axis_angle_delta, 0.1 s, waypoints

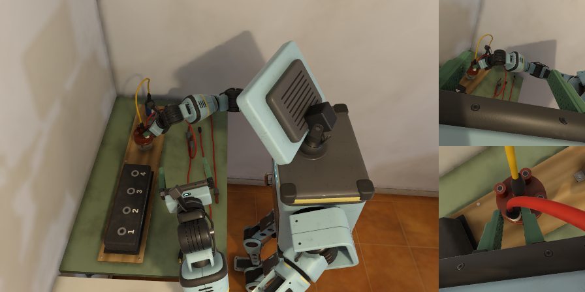R 608 -356 153, 60 -20 -78, -31 -95 0, 26. L 405 100 535, 21 -97 -7, -96 -22 19, 110. Base. Camera 359 615 1266, -5 -63 -77, -100 -2 9

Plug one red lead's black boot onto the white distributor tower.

right position: -1.8 0.9 0.4; rotation: 0.53 0.85 0.06 0.4
left position: 0.1 0.0 -0.1; rotation: -0.65 0.10 0.75 0.2
base: 0.1 0.0 0.0
